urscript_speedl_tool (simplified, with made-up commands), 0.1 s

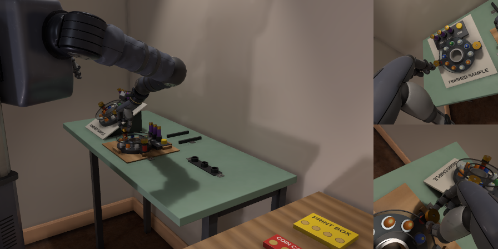R -262 456 1453, 0 100 0, -80 1 60, 10, tips 14 30 123, 15 65 125, 6 44 71, -10 40 63, -21 39 57. L -518 252 1527, 0 100 0, -66 1 -76, 96, tips 15 12 123, 21 -106 124, 4 -106 125, -13 -107 122, -28 -104 102. Base. Camera 526, 0 29 96, 100 -1 0

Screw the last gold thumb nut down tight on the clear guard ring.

right: speedl(in_tool([0.003, -0.002, -0.006, 0.01, 0.03, 1.08]), a=5)
right: rq_move(255)
right: set_thumb([0.000, 0.000, 0.000])
right: set_index([0.000, 0.000, 0.000])
right: set_middle([0.000, 0.000, 0.000])
right: set_ring([0.000, 0.000, 0.000])
right: set_little([0.000, 0.000, 0.000])
left: speedl(in_tool([0.000, 0.000, 0.000, 0.00, 0.00, 0.00]), a=5)
left: rq_move(0)
left: set_thumb([0.000, 0.000, 0.000])
left: set_index([0.000, 0.000, 0.000])
left: set_middle([0.000, 0.000, 0.000])
left: set_ring([0.000, 0.000, 0.000])
left: set_little([0.000, 0.000, 0.000])
set_base([0.000, 0.000, 0.00])
